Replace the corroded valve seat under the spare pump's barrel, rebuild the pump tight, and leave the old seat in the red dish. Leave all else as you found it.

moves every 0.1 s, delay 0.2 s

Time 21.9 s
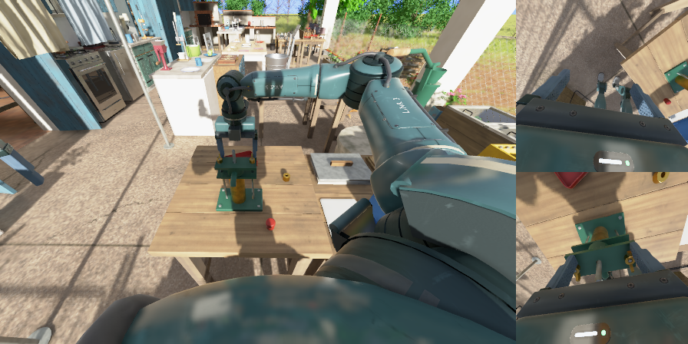C543 R484591360500600500600500498096e556528338 L380565296501600499581500558110e381520221 E465543

R492500480
R497499471
R501499473
R507500482
R515500493
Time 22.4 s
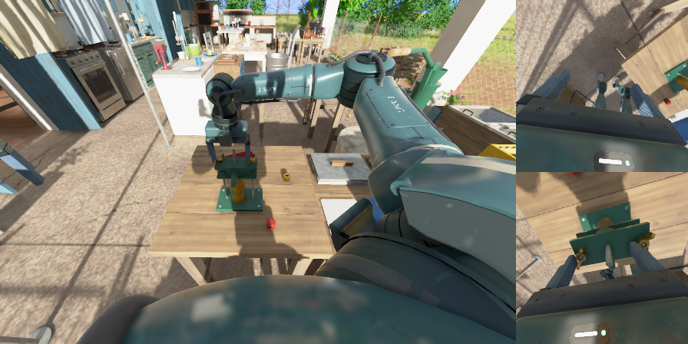C544 R480591351499600501600501498096e553527338 L380565296501600499581500558110e381520221 E465543

R521501498e520497496
R520501503
R514500508
R507500520
R502500530
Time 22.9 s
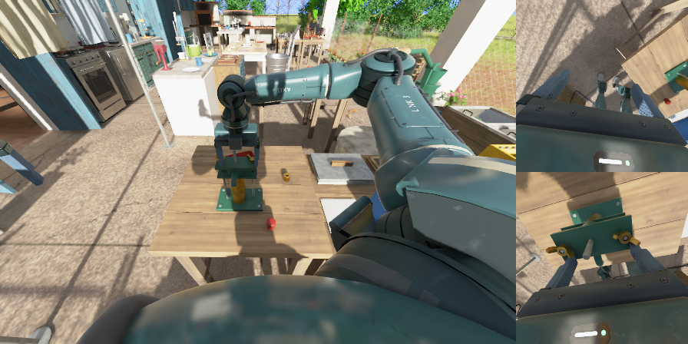C543 R487591350499600500600501499096e561526337 L380565296501600499581500558110e381520222 E465543

R497501526
R493501517
R485500507
R479499502
R481499497
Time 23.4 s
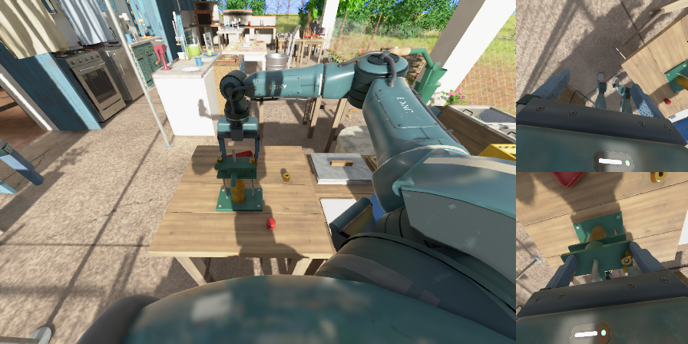C544 R487591360500600500600500498096e558527338 L380565296501600499581500558110e381520221 E465543

R485499491
R491500480
R497500471
R502500473
R506499482
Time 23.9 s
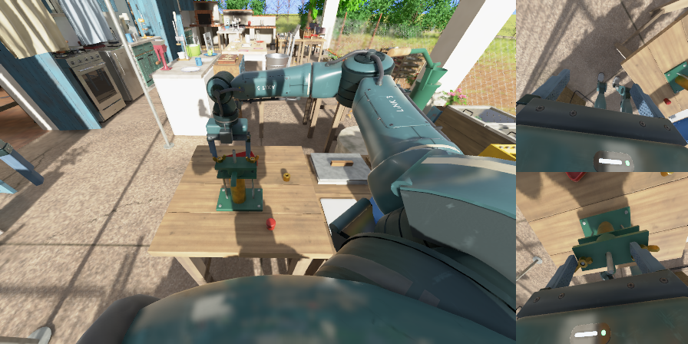C544 R480591355500600501600500498096e552527338 L380565296501600499581500558110e381520221 E465543

R505499493
hold
hold
hold
R511501500
R519501500
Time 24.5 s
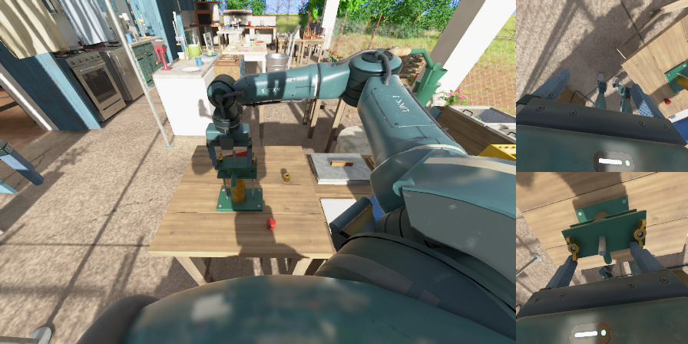C544 R481590349499600501600501498096e555526338 L380565296501600499581500558110e381520221 E465543

R520501504
R514500509
R508500520
R502500529
R497500526
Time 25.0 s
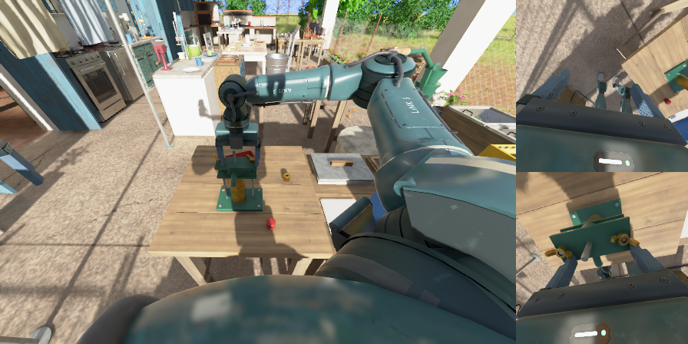C543 R488591350499600500600501499096e561527337 L380565296501600499581500558110e381520221 E465543

R492500517e487497502
R485501507
R479500502
R481500497
R486500491
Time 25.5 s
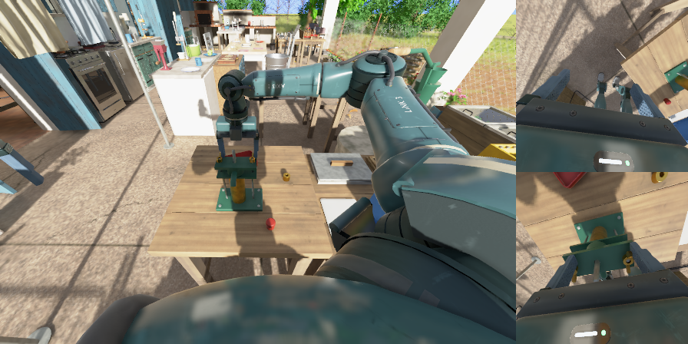C543 R485591360500600500600500498096e556527338 L380565296501600499581500558110e381520221 E465543

R492500479
R497500471
R502500473
R507499483
R514499493
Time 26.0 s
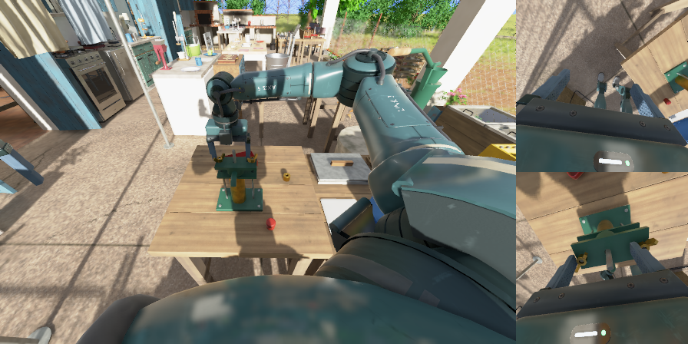C544 R480591353499600501600501498096e553526338 L380565296501600499581500558110e381520221 E465543

R520500498
R519500503
R515501507
R508501512
R503500515
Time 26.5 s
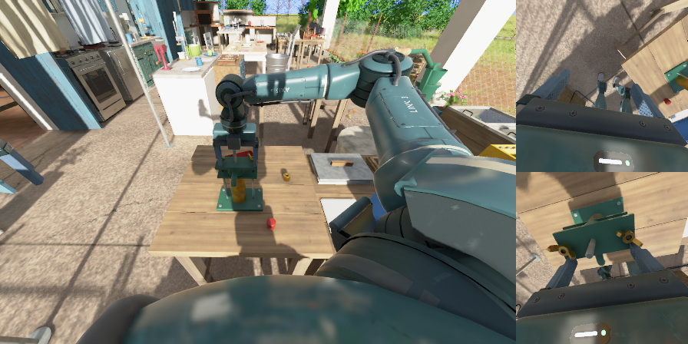C543 R487590349499600501600501499096e561527337 L380565296501600499581500558110e381520221 E465543

R501499510
R500496501
R499488498
R499483499500501500500
R496483500500507500500e495489499
